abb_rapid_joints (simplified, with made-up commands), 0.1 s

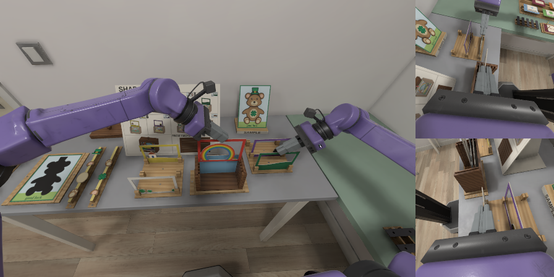R joints 133 88 47 102 113 90 -104, 457 -331 128, 8 75 -66, 99 -10 0, 1. L joints 113 26 82 95 122 57 -53, 458 -108 230, -8 -73 -67, -99 10 0, 1. Torso joints 693. Base. Camera 130 -12 562, 70 -11 -71, -15 -99 0
T_ROB_R: MoveAbsJ [133.1,87.6,46.8,101.5,112.5,89.8,-104.0], v10, fine, tool0;
T_ROB_R: g_MoveTo 0.7;
T_ROB_L: MoveAbsJ [112.7,25.6,81.7,95.4,122.1,57.3,-53.1], v10, fine, tool0;
T_ROB_L: g_MoveTo 0.7;
Set_torso [693.5];
Set_base [0.0,0.0,0.0];

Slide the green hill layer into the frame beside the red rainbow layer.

T_ROB_R: MoveAbsJ [133.0,87.6,46.7,101.4,112.7,89.7,-104.1], v10, fine, tool0;
T_ROB_R: g_MoveTo 0.4;
T_ROB_L: MoveAbsJ [109.2,27.3,80.5,97.9,121.4,53.3,-53.5], v150, fine, tool0;
T_ROB_L: g_MoveTo 0.0;
Set_base [-0.2,0.0,0.0];
